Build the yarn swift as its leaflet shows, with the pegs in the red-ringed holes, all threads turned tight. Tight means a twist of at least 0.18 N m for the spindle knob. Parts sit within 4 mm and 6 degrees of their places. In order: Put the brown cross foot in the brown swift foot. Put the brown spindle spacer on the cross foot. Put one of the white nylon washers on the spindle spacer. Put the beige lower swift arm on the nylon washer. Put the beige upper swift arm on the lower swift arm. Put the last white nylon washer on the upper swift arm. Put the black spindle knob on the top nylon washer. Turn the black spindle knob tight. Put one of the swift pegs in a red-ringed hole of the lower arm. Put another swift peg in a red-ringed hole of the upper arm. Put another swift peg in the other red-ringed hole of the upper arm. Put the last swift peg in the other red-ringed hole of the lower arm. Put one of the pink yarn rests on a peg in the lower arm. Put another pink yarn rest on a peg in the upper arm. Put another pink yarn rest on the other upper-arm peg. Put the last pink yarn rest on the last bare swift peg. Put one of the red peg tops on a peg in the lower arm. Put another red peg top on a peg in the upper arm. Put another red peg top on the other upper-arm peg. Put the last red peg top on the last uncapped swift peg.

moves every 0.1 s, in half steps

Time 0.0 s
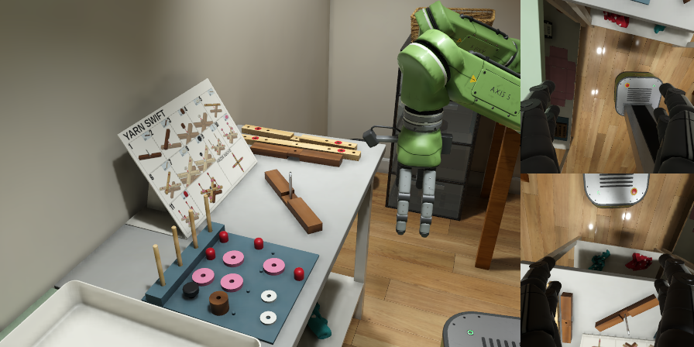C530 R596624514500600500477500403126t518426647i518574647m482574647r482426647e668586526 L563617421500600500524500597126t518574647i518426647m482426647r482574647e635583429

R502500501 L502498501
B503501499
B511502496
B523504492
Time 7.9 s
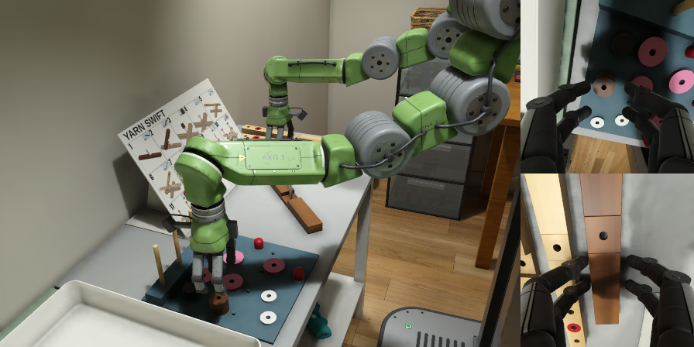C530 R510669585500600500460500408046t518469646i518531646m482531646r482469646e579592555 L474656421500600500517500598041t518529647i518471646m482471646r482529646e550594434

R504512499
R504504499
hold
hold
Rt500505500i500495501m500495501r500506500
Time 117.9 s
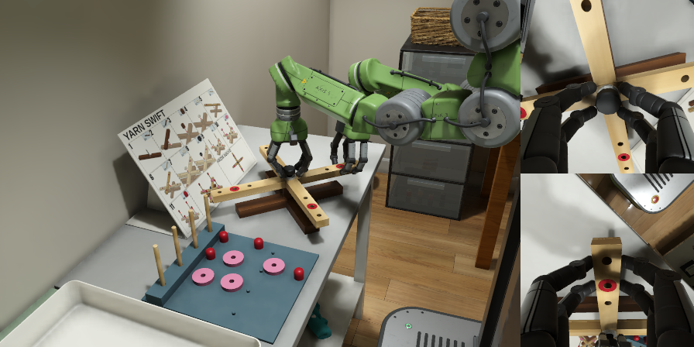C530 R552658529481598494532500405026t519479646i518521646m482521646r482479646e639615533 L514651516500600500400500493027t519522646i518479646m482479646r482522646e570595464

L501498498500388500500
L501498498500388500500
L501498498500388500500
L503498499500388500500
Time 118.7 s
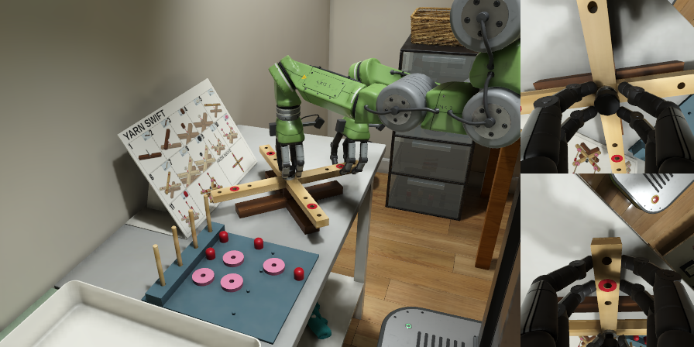C530 R552658529481598494532500405026t519479646i518521646m482521646r482479646e639615533 L514651516500600500525500403026t519521647i518479646m482479646r482521646e571587464

L500498500500388500500
L503498499500388500500
L503498499501388503500
L503498499499386502500
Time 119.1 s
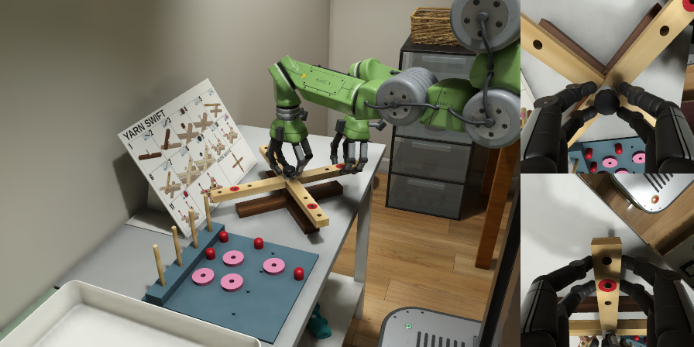C530 R552658529481598494532500405026t519479646i518521646m482521646r482479646e639615533 L514651516500600500583500444026t519521647i518479646m482479646r482521646e571584464

L503498499500388500500
L501498498500388500500
L501498498502388501500
L500498500502388501500
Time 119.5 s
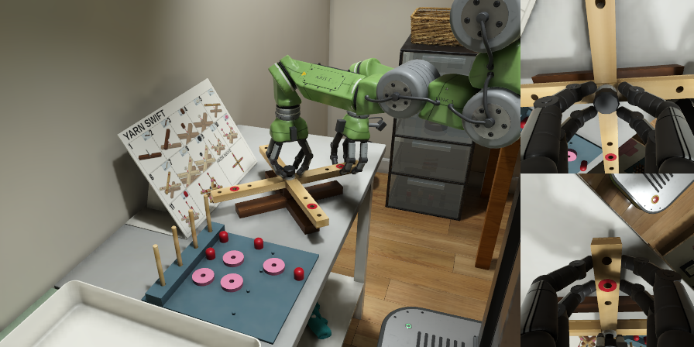C530 R552658529481598494532500405026t519479646i518521646m482521646r482479646e639615533 L514651516500600500594500533026t519521647i518479646m482479646r482521646e570580464

L503500499500388500500
L503498499500388500500
L503498499500388500500
L500498500500394500500
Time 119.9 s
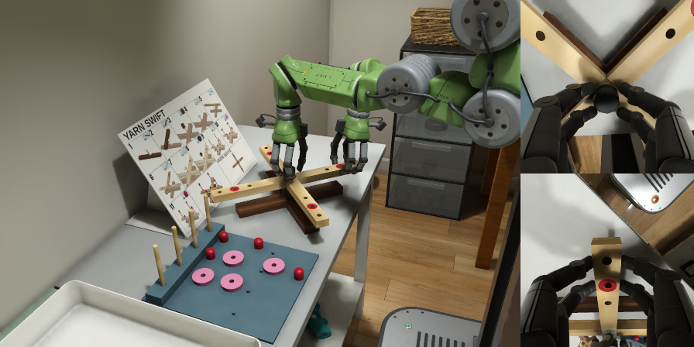C530 R552658529481598494532500405026t519479646i518521646m482521646r482479646e639615533 L514651516500600500549500587026t519521647i518479646m482479646r482521646e570578464

L501498498500434500500
L503500499500476500500
hold
hold
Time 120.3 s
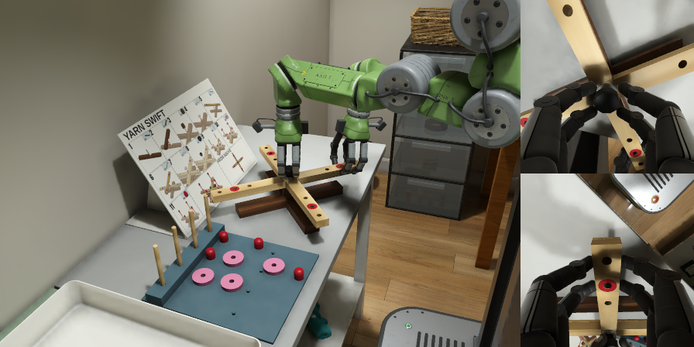C530 R552658529481598494532500405026t519479646i518521646m482521646r482479646e639615533 L514651516500600500511500599026t519521647i518479646m482479646r482521646e570578464

Lt500496500i500502501m500501501r500498501
L501498498500502500500t500494500i500504501m500504501r500496501
R503500499 L501498498500504500500i500505500r500496500
L501498498500506500500t500494500i500506500m500505500r500494500
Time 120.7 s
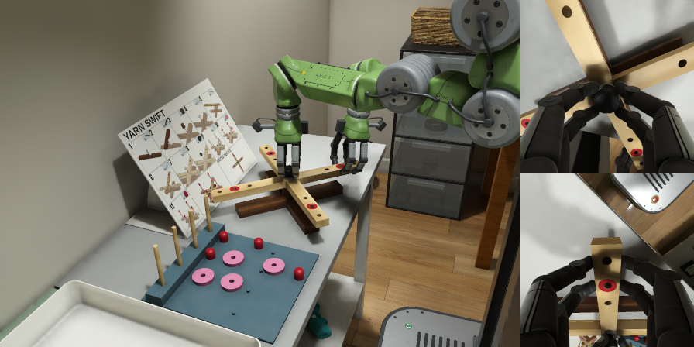C530 R552658529481598494532500405026t519479646i518521646m482521646r482479646e639615533 L514651516500600500512500599018t519516647i518482647m482482647r482518647e570578464

R503500499500502500500 L503498499500508500500t500494500i500506500m500506500r500494500
L503498499500512500500t500499500i500503500m500506500
R503498499 L503500499500528500500i500501499m500506500r500494500
L503500499500548500500t500494498i500508497m500505498r500494498
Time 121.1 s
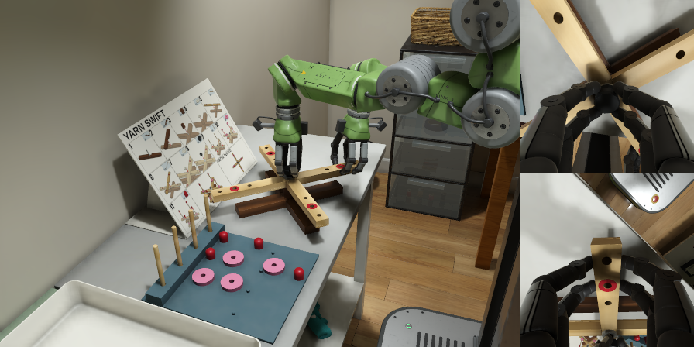C530 R553658529481598494531500405026t519479646i518521646m482521646r482479646e639615534 L514651516500600500528500596015t519514647i518484647m482487648r482513648e570578464

L502502501500576500500t500488496i500515494m500511495r500488495
L502502501500600500500t499487495i500517493m500513493r500486493
L503500499500610500500i500517493m500514493r500486493
L503500499502612501500t499488495i500519492m500516493r500485493
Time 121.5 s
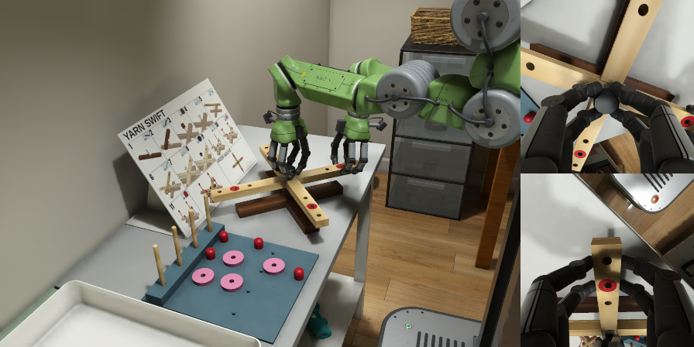C530 R553658529481598494531500405026t519479646i518521646m482521646r482479646e639615533 L514651516500600500579500562009t519511647i518486646m482488646r482511646e570581464

L500500500502612501500t499487494i500520491m500517492r500484492
L500500500500612500500i500521491m500518492r500483492
L502500501500612500500
L502500501500612500500t499487494
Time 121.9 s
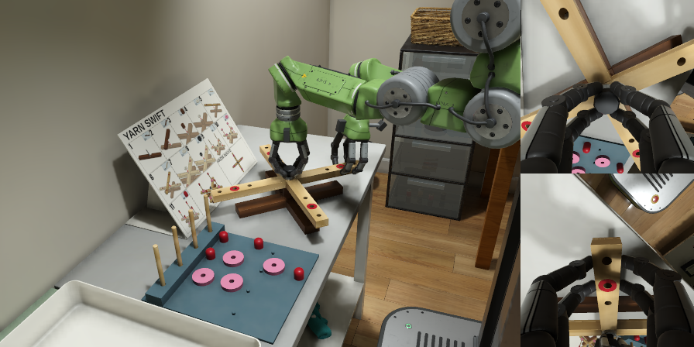C530 R553658529481598494531500405026t519479646i518521646m482521646r482479646e639615533 L514651516500600500597500474008t519511646i518486646m482488646r482511646e571584464

L502500501500612500500
L502500501500612500500
L502500501500612500500
L502500501500612500500
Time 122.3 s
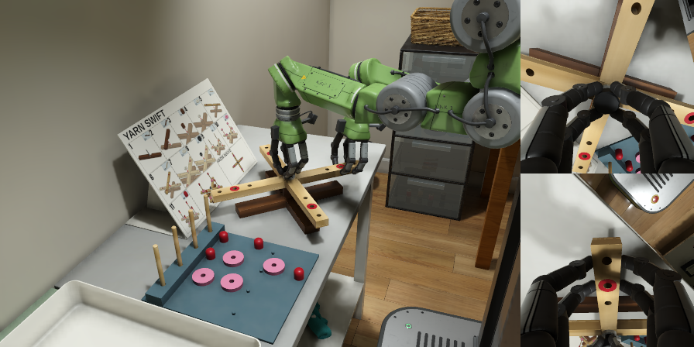C530 R553658529481598494531500405026t519479646i518521646m482521646r482479646e639615533 L514651516500600500556500417008t519511646i518486646m482488646r482511646e571587464

L502500501500612500500
Ri501482493m501482493r501517494 L504500501500612500500
Ri501482493m501482493r501517494 L504500501500612500500
Ri501482493m501482493r501517494 L504500501500612500500
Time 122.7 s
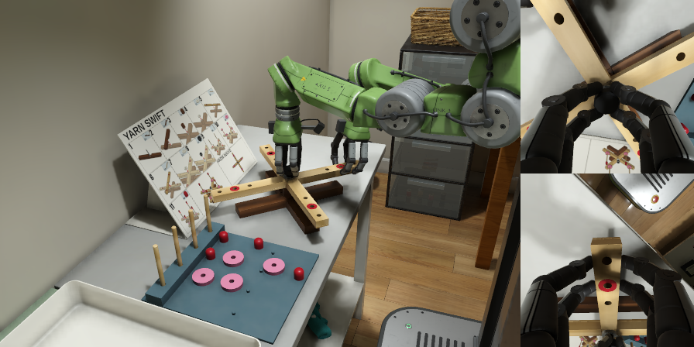C530 R553658529481598494531500405026t519479646i518521646m482521646r482479646e639615533 L514651516500600500468500405008t519511646i518487646m482489646r482511646e570590464

Ri501482493m501482493r501517494 L504500499500612500500
Ri501482493m501482493r501517494 L504500499500612500500
Ri501482493m501482493r501517494 L504500499500612500500
Ri501482493m501482493r501517494 L503500499500614500500
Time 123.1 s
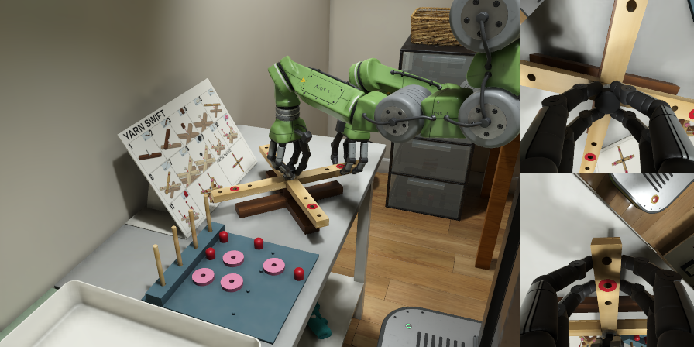C530 R553658529481598494531500405026t519479646i518521646m482521646r482479646e639615534 L514651516500600500409500459008t520510646i518487646m482491645r482511646e570593464

Ri501482493m501482493r501517494 L503500499500614500500
Rt499512495i501482493m501482493r501517494 L503500497500612500500
Ri501482493m501482493r501517494 L503500499502612501500
Ri501482494m501482494r501517495 L501500498502614501500
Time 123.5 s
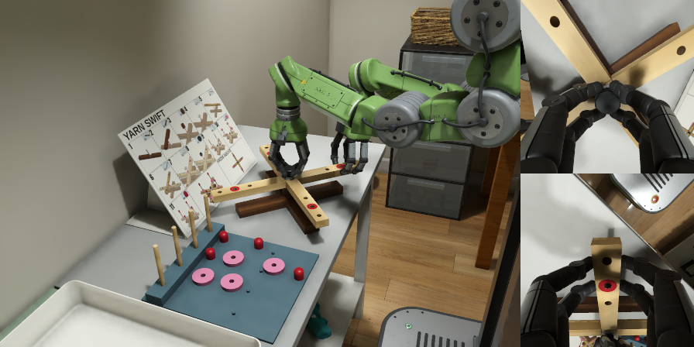C530 R553658529481598494531500405026t518479645i518521646m482521646r482479646e639615534 L514651516500600500408500539007t521509646i518486646m482492645r482511646e570597464

Ri501482494m501482494r501517494 L501500498500612500500
Ri501482494m501482494r501517494 L501500498500614500500
L501500498500614500500
L499498497502606501500
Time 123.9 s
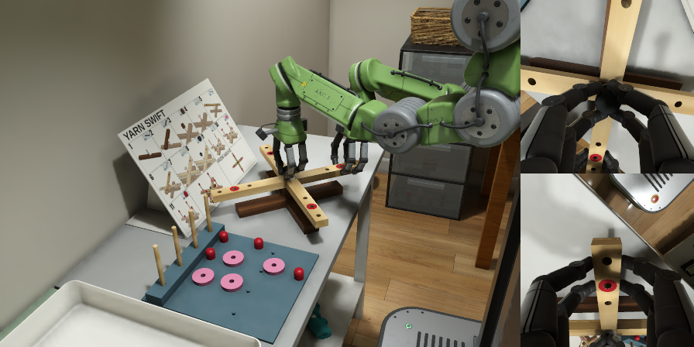C530 R553658529481598494531500405027t518479645i518522646m482521646r482479646e639615534 L514651516500600499456501590004t522507645i518486646m482495644r482510645e570600464

L500498500502568501500
L500498500500528500500t496492496i500519492m500509495r500485493
Lm500506496r500486493
Lt496495498i500517493r500487494
R503500499t500509497i501486496m501486496r501513496 Lt497496498m500504497r500488494
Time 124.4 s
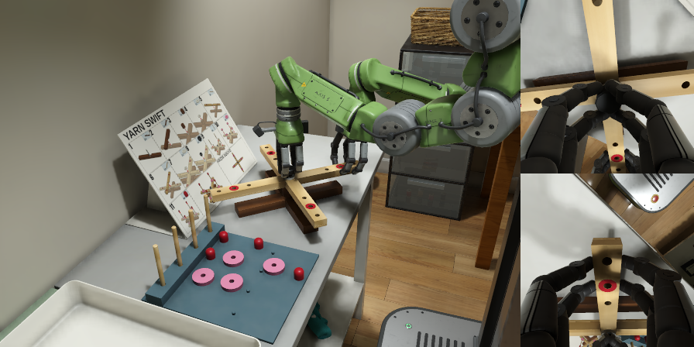C530 R553658529481598494530500405027t518479645i518522646m482521646r482479646e639615533 L514652516500600499484500599002t522504644i518486646m482497643r482510645e570601465

Rt500503499i500495499m500495499r500505499 Lt497501499i500510495m500498499r500494497
Rt500499500i500501500m500501500r500499500 Lt497512502i500498499m500487502r500506500
Rt500499500i500501500m500501500r500499500 Lt498520502i500490500m500479503r500514501
Rt500498500i500501500m500502500r500498500 L501496498t497521503i500488501m500476504r500515502
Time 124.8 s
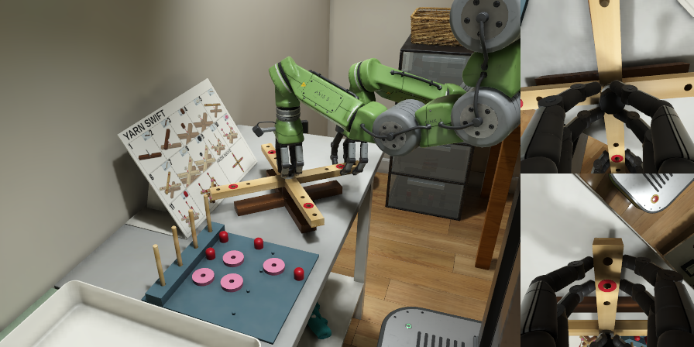C530 R553658529481598494531500405030t518478646i518524647m482523646r482476646e639615534 L514651516500600500485500599016t521514645i518482646m482485645r482519646e570601465

Rt500498500i500502500m500502500r500498500 Lt497520502i500490501m500483502r500513501
Rt500494500i500506500m500507500r500494500 Lt497515502m500493501r500508501
Rt500492501i500510500m500509500r500491500 Lt496513501i500499500m500499500r500505500
Rt501493501i500508500 Lt496510501
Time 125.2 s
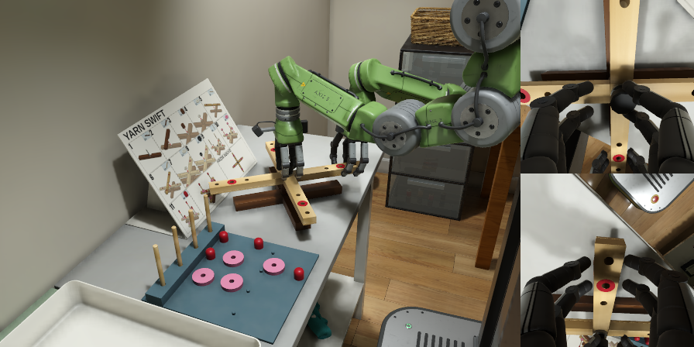C530 R553658529481598494531500405044t518471646i518531647m482530647r482469646e639615534 L514651516500600500485500599036t521527646i518475646m482474646r482530647e570601464

Rt501495501i500504500r500496500 Lt497500500i500505499m500505499r500495499
Lt497491499i500513497m500512497r500485497
Lt497485497i500519494m500518494r500477494
Lt497486496i500517494m500516494r500478493
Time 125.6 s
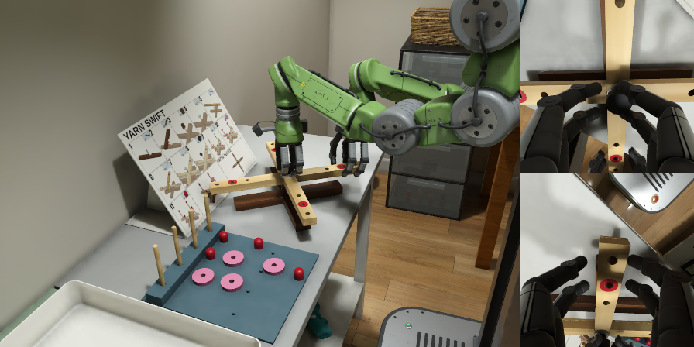C530 R553658529481598494531500405049t519468647i518533647m482533647r482467646e639615534 L514651516500600500485500599019t522520645i518485644m482484644r482524646e570601465

Lt497493498i500505498m500507498r500485496
Lt497502501i500495502m500496502r500495499
Lt497501502i500498503m500496504r500495500
Lt497507501i500491503m500491503r500501500
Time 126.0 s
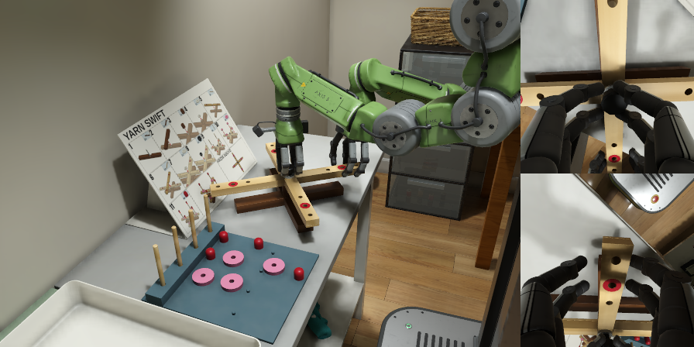C530 R553658529481598494531500405050t519468647i518533647m482533647r482467646e639615534 L514651516500600500485500599010t522514645i518489644m482488644r482518645e570601465

Lt497507501i500491502m500492502r500502500
Lt497508501m500492502r500503500
Li500494501m500494501
Lt497506501i500496501m500496501r500502500
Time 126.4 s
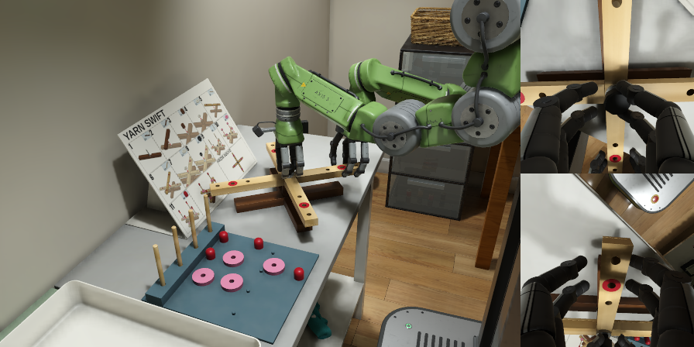C530 R553658528481598494531500405050t519468647i518533647m482533647r482467646e639615534 L514651516500600500485500599023t522518645i518480645m482479646r482522646e570601464

R502490501e500492500 L501490503e499490502
R502474501e500474500 L501474503t497505502i500498501m500498501e499474502
R501458498e500460500 L501454503e499460502
R503450499e500454500 L502440501t497501500i500499500e500452500
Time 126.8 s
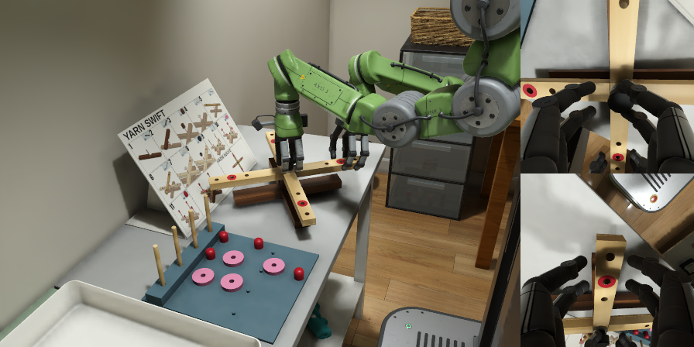C530 R552652529481598494531500405050t519468647i518533647m482533647r482467646e639610534 L514646516500600499485501599030t522523647i518477646m482477647r482527647e570596465

R503450497e500454500 L503438499i500499500m500499500r500497499e500450500
R503458497e500456500 L503446499e498452499
R503474499e500470500 L503466499e498468499
hold
